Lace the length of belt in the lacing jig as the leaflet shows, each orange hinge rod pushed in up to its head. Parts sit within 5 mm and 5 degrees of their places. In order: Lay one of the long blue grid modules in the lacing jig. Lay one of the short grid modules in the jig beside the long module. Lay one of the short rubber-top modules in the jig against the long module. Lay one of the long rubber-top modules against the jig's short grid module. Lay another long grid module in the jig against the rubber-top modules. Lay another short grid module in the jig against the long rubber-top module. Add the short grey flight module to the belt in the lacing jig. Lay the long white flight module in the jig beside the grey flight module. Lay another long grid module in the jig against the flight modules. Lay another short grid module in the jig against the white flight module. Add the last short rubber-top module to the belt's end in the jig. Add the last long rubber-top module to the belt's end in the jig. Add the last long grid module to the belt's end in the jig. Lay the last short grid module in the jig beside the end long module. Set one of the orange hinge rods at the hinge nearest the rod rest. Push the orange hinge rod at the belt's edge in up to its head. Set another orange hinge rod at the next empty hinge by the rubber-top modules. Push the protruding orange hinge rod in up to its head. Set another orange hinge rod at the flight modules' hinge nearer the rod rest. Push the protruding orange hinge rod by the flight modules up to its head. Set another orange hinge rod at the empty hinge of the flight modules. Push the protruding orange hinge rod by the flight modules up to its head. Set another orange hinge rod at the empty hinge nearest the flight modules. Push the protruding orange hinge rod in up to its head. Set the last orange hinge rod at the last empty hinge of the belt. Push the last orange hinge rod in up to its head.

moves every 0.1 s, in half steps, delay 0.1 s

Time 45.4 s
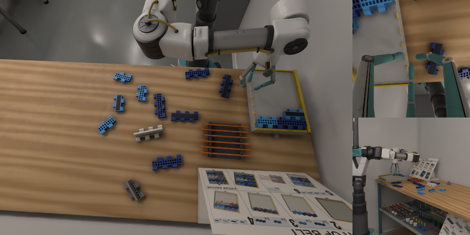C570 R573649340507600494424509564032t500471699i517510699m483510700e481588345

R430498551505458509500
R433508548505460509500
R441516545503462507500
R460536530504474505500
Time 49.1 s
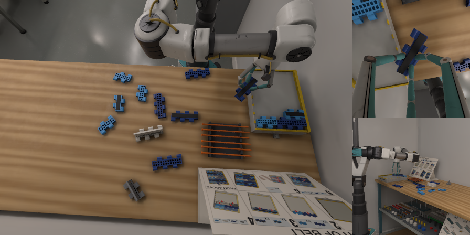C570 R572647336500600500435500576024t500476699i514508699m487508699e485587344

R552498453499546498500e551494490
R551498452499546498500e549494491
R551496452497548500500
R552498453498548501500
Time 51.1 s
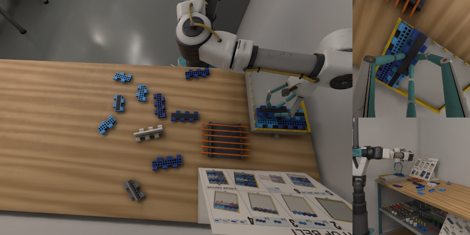C570 R596652311499599486504514599024t500476699i514509700m487508699e510587341

R505512509478500502500t500504499i493497498m508496497
R507508505
R510506502i494497498
R507506502m507496498
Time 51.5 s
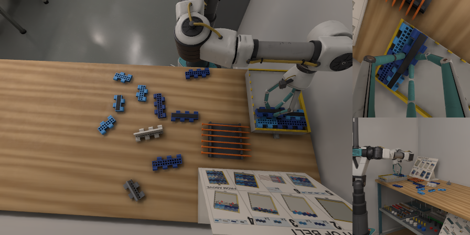C570 R597654312498596471503529596025t500476699i514509700m487508699e510588341

R503508500t500504499
hold
R498502501
hold
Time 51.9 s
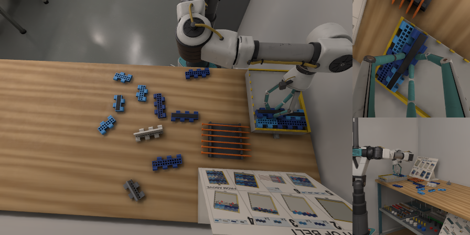C570 R598656311498596471503529596025t500476699i514509700m487508699e510588341

hold
hold
Rt500497500i502501500m498501500
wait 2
Ri501501500m499501500
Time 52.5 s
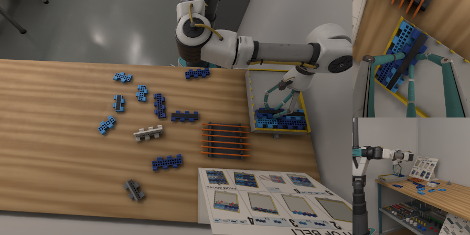C570 R598656311498596471503529596029t500473699i516510700m485509700e510588341

hold
Rt500501500
Rt500501500i500499500
Rt500499500
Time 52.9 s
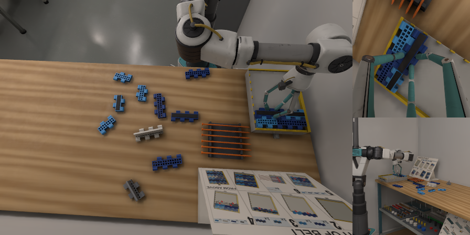C570 R598656311498596471503529596031t500473699i517511700m484510700e510588341

Rm499500500
hold
Rt500499501i501500500
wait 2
R498472501
R489452499
R455452482
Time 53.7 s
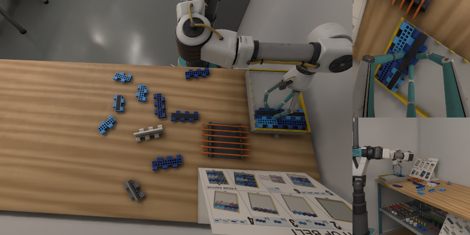C570 R597654311498596471503529596033t500471700i517510700m483510700e510588341

R416472465
R386488450504498499500
R375494446507496499500
R374496445510496500500
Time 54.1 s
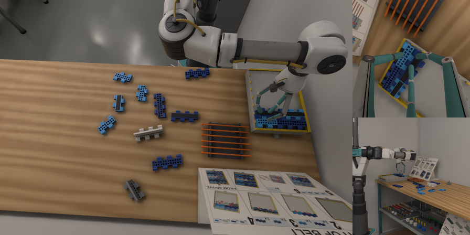C570 R583649305499596472502528596033t500471700i517510700m483510700e499585341

R377496445510496500500
R377496445510496500500
R377496445510494500500
R375496446511494501500
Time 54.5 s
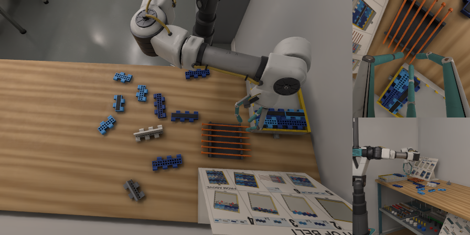C570 R562649296500598478500522598033t500471700i517510700m483510700e481584344

R375496446510494502500
R377498445508494501500
R378498447508494501500
R377496445510496500500
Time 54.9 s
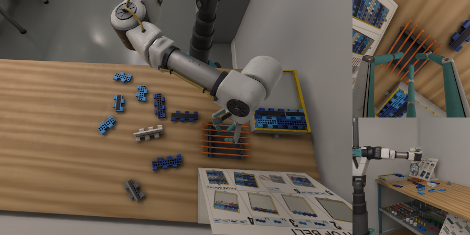C570 R540649286500599484496516599033t500471700i517510700m483510700e468583349

R377496445510496500500
R377496445511496501500
R376498448510494502500e483488508
R376496448510494502500
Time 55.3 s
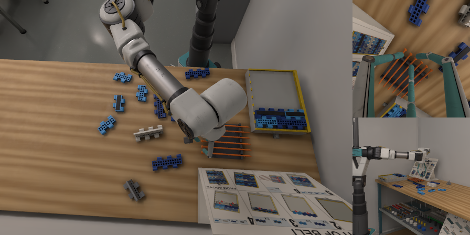C570 R519649277501600491493509599033t500471700i517510700m483510700e461582352

R378498447508494501500
R382504448508496501500
R393516453508496501500
R423534467
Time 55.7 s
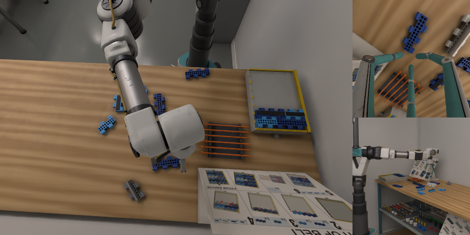C570 R497650268501600497490503599033t500471700i518510700m483510700e460580353

R456546484
R483538498
hold
hold
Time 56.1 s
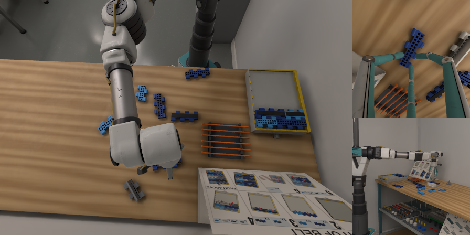C570 R489657264501600499489501599033t500471700i518510700m483510700e463582351

hold
hold
hold
R500518503
R497538502
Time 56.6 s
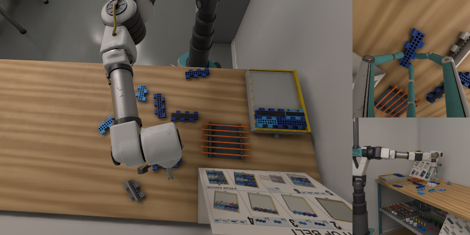C570 R489657264500600499489501599033t500471700i518510700m483510700e463582352

R497548502
R500542503
R501526504500500500500
R501510504
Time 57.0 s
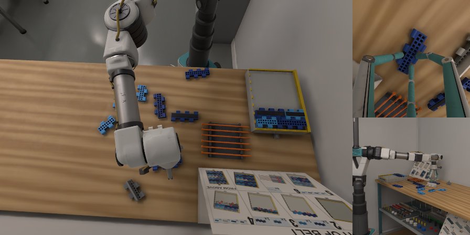C570 R489665264500600499489501599033t500471700i518510700m483510700e463585352

hold
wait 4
R501494504
hold
hold
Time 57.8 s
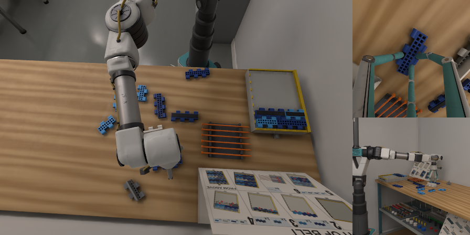C570 R489666264500600499489501599033t500471700i518510700m483510700e464586351

hold
Rt500504500i497499500m503498500
Rt500506500i495498500m505497500
Rt500506500i495498500m505497500
Rt500502499i499499499m501499499
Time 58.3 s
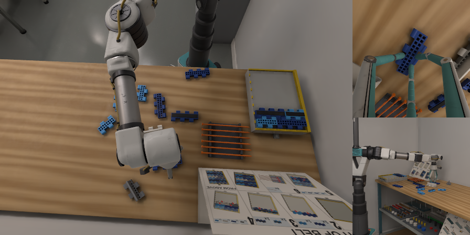C570 R489666264500600499489501599027t500474700i515509700m485509700e464586351

Rt500506498i493496497m507496497
R501492504t500511497i487492495m513492495
R501472504t500514496i484490494m517490494
R504444505
R517412512
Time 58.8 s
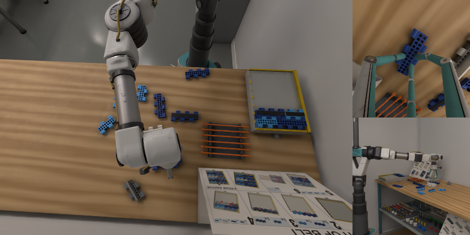C570 R489664264500600499489501599024t500477699i514508699m487508699e463585351

R536396520500502500500m515490494
R570410536
R597438548500504500500
R617470557500504500500
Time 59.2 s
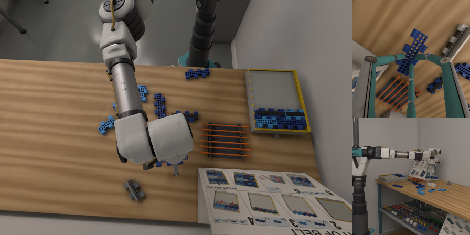C570 R497649267500600499490501599023t500477699i514508699m487508699e462580352

R626486561500506500500
R627494562
R628496564502504499500
R627496562502504499500
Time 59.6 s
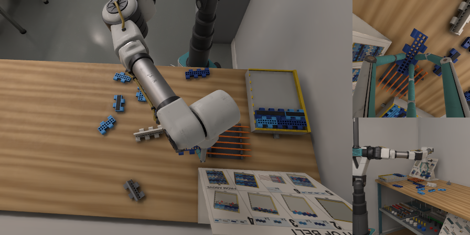C570 R518647277500600498493502600023t500477699i514508699m487508699e464581351

R627498562502506499500
R627498562e554504478
R628498564500506500500
R627496562
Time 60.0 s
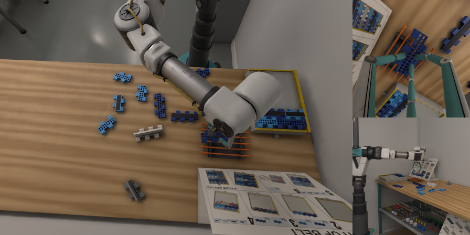C570 R540647287500600499496501600023t500477699i514508699m487508699e472582347

R627496562502506499500
R627496562
R628496561502506499500
R628496561
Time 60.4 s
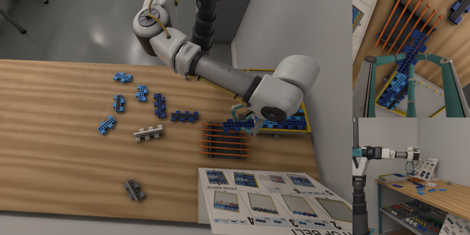C570 R562647297500600499499501600023t500477699i514508699m487508699e484583343

R627496562500506500500
R626496561
R626496561500506500500
R627498562
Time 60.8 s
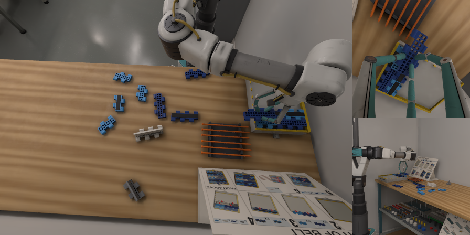C570 R584647307500600500502500600023t500477699i514508699m487508699e500585341

R627498562499506498500
R627498562
R621498559499506498500
R597508548
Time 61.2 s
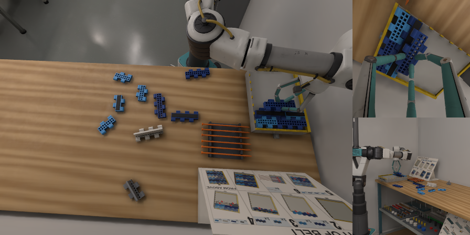C570 R603647316500600499505501600023t500477699i514508699m487508699e518585341

R569518535
R536516520
R513508510
hold
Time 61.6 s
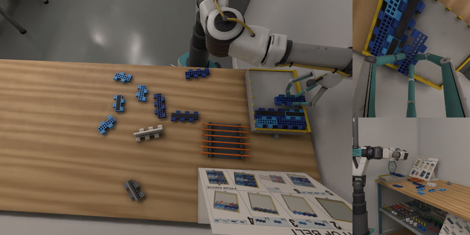C570 R618650323500600499506501600023t500477699i514508699m487508699e531586344

hold
R500498503
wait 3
R500498503t500511497i484491494
hold
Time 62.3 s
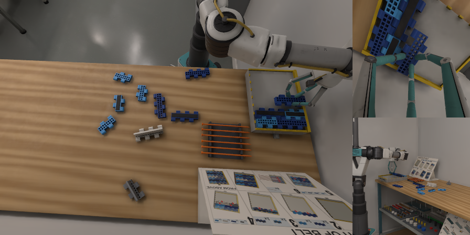C570 R618650323500600499506501600023t500477699i514508699m487508699e531586343

hold
R501510504488500502500t500509498i487493495m513492495
R503520507477500503500t500508498i489494496m511493495
R506526511465500505500t500507498i490495496m510494496
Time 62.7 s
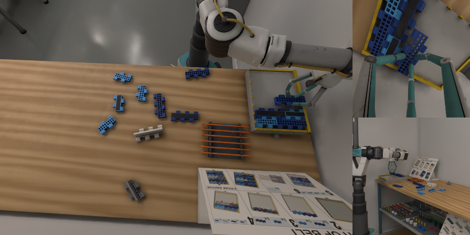C570 R617650323500600499506501600023t500477699i514509699m487508699e530586343

R507524509463500504500t500506499i491495497m509494497
R507516505470498504500t500505499i492495497m508495497
R505510496480500503500
R501504489i493496498
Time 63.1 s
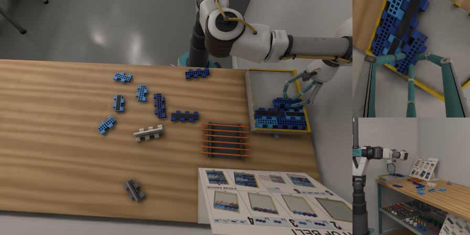C570 R618655322498598478506522597024t500476700i514509699m486508699e531586344

R500500487
Rt500505499m507495498
R500498497
Rm506496498
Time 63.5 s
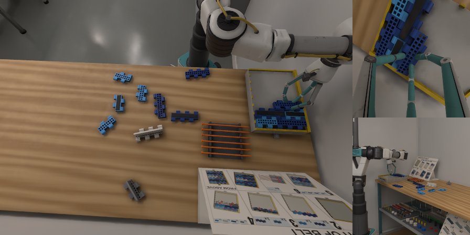C570 R618656320497597474506526596025t500476700i514509699m487508699e532586344

hold
hold
Rt500498500i502501500m498501500
hold
Rm498501500
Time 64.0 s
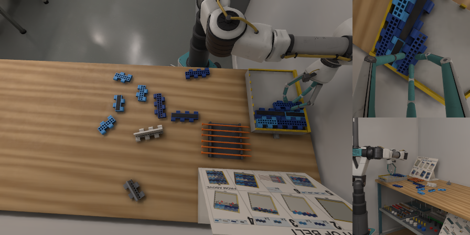C570 R618656319497597474506526596026t500475700i515509699m486508699e532586344

Rt500498500i501501500
Rt500497500
hold
Rm499500500
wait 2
R495472504
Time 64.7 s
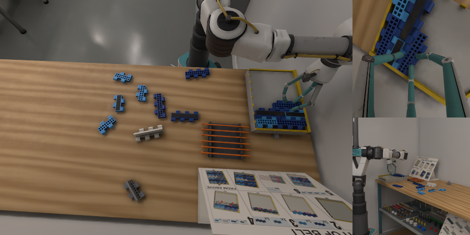C570 R618656319497597474506526596032t500471700i517510700m484509700e532586344

R484452505
R447452514502502499500m499500500
R405472525
R376490530504506499500
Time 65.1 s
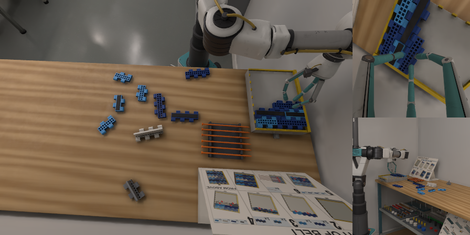C570 R614650321497597474506526596033t500471700i517510700m483509700e529584343

R365496533506506501500
R364498535507506499500
R367498535507506499500
R367496535506506501500e368494511
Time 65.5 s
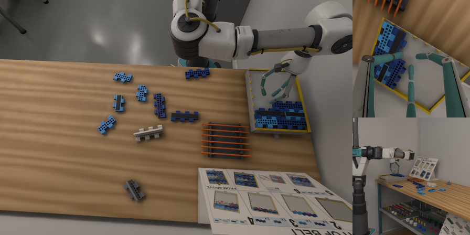C570 R591649326497597477510523597033t500471700i517510700m483509700e507585341

R367498535506506501500
R367498535506506501500
R367498535507506502500
R365496533507506502500
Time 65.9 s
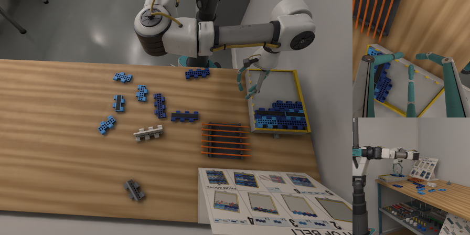C570 R570649331497598480513521597033t500471700i517510700m483509700e484584343

R365498533506506501500
R365498533507506499500
R367496535507506499500
R367496535506506501500
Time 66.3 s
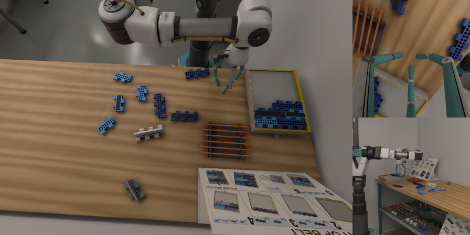C570 R544649337497599484517517597033t500471700i517510700m483509700e460581353

R367496535506506501500
R367498535506506501500
R365498533506506501500
R365498533504506499500
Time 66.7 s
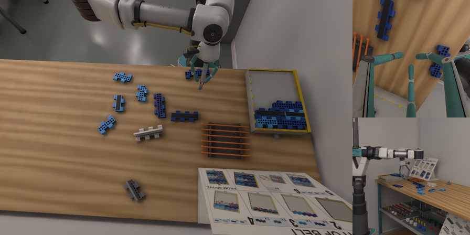C570 R523649343497599486520514597033t500471700i517510700m483509700e439576369

R365496533506506498500e403454647
R367496535506506498500
R367496535507506499500
R367498535506506501500
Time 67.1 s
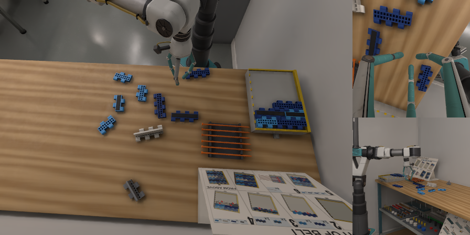C570 R497649349498599490524510597033t500471700i517510700m483509700e422568393

R365498533506506501500e458466649
R365498533504506499500e469472647
R365498533504506499500e479480640
R365496533504506499500e488482630
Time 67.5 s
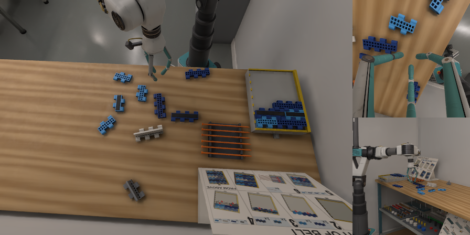C570 R474649355498600493527507596033t500471700i517510700m483509700e414562419

R367496535504506499500e497486615
R365498533504506499500e503488600
R368500534504506499500e504496592
R371506531504506499500e506502572
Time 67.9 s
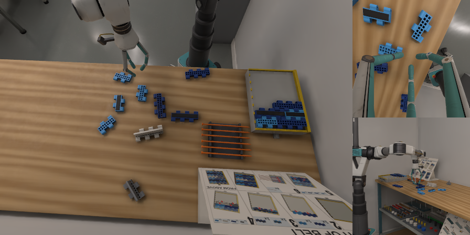C570 R450649361499600496530504595033t500471700i517510700m483509700e413559440

R382516528504506499500e505508555
R414534520e501514527
R453548512e498518504
R484538505501500502500e497516493
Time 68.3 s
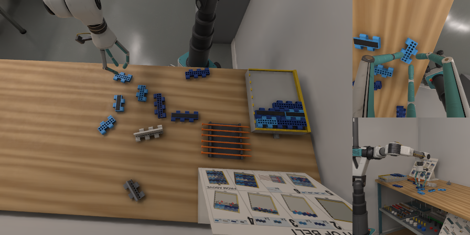C570 R432653365500600498533501594033t500471700i517510700m483509700e414559452

R497520502
R503504500
hold
hold
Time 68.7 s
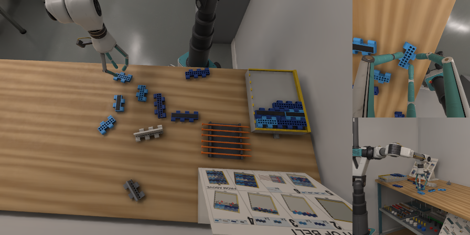C570 R430657366500600499533501594033t500471700i517510700m483509700e413561452

hold
hold
R503496498
R505496496
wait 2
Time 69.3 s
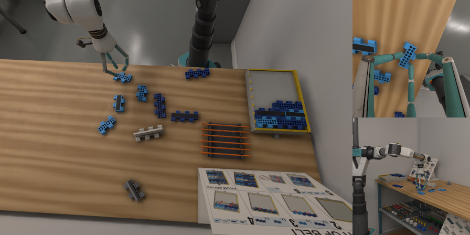C570 R430657366500600499533501594033t500471700i517510700m483509700e413561452

hold
R503518500
R503538500500502500500
R500550500
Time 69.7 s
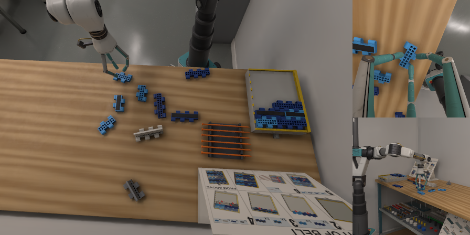C570 R431659365500600499533501594033t500471700i517510700m483509700e413561451

R500544500
R501526502
hold
hold
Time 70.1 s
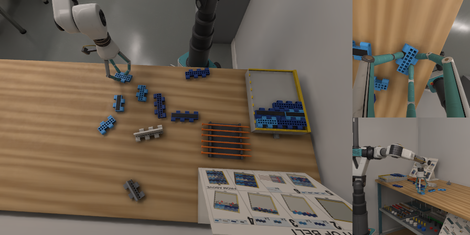C570 R430666365500600499534501594033t500471700i517510700m483509700e413563449

R503498500
hold
Rt500503500i498498500m503499500
Rt500505500i496497500m505498500
R503500500t500505500i496497500
Rt500501500i495497500m501500500
